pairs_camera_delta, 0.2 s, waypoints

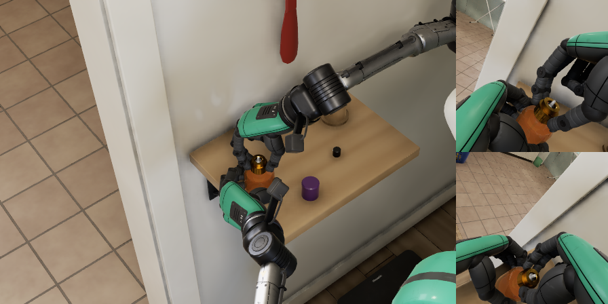R 50 18 1322, 1 66 75, -94 -26 24, 22, tips 14 24 124, 24 61 125, 6 62 126, -10 40 60, -21 39 55. L 54 44 1358, 40 -37 84, 91 29 -30, 44, tips 15 -13 124, 20 -71 125, 4 -73 125, -13 -73 122, -27 -87 109. Camera 1083, -6 -67 -74

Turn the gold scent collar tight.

R: position x=+1 y=-1 z=+3 rotation rx=+1.9 ry=+17.5 rz=+19.1 grip=-15 thumb thumb_x=+3 thumb_y=+19 thumb_z=-5 index index_x=-1 index_y=-8 index_z=-2 middle middle_x=+0 middle_y=-11 middle_z=-4 ring ring_x=+0 ring_y=+1 ring_z=-3 little little_x=+0 little_y=+1 little_z=-2 | L: position x=+1 y=+2 z=+3 rotation rx=-0.2 ry=+0.6 rz=-0.8 grip=-15 thumb thumb_x=+0 thumb_y=-29 thumb_z=-6 index index_x=+0 index_y=+17 index_z=-5 middle middle_x=+0 middle_y=+10 middle_z=-3 ring ring_x=+0 ring_y=+5 ring_z=-1 little little_x=-6 little_y=+3 little_z=+1
